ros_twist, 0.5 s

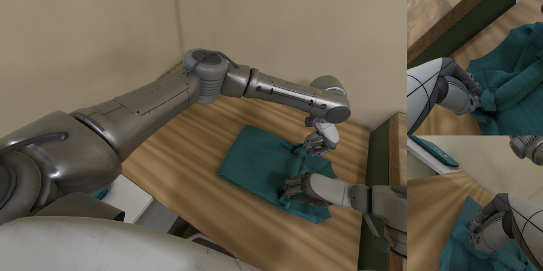R 383 -170 53, 6 33 -94, 18 92 33, 1, tips 18 46 132, 24 62 135, 7 63 135, -11 58 132. L 575 -208 53, 5 25 -97, 19 95 25, 0, tips 18 -47 133, 26 -61 136, 6 -58 135, -11 -53 132. Base. Head 20 53. Camera 125 23 592, 57 21 -80, 35 -94 0

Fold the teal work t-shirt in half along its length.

right_twist: {linear: {x: -0.007, y: -0.027, z: -0.010}, angular: {x: -0.06, y: 0.01, z: 0.00}}
right_gripper: {position: 0.000}
right_thumb: {thumb_x: 0.000, thumb_y: 0.000, thumb_z: 0.000}
right_index: {index_x: 0.000, index_y: 0.000, index_z: 0.000}
right_middle: {middle_x: 0.000, middle_y: 0.000, middle_z: 0.000}
right_ring: {ring_x: 0.000, ring_y: 0.000, ring_z: 0.000}
left_twist: {linear: {x: -0.004, y: -0.029, z: -0.008}, angular: {x: 0.00, y: 0.00, z: 0.00}}
left_gripper: {position: 0.000}
left_thumb: {thumb_x: 0.002, thumb_y: 0.000, thumb_z: 0.000}
left_index: {index_x: 0.000, index_y: 0.000, index_z: 0.000}
left_middle: {middle_x: 0.000, middle_y: 0.000, middle_z: 0.000}
left_ring: {ring_x: 0.000, ring_y: 0.000, ring_z: 0.000}
cmd_vel: {linear: {x: 0.000, y: 0.000}, angular: {z: 0.000}}
head: {pan: 0.00, tilt: 0.00}
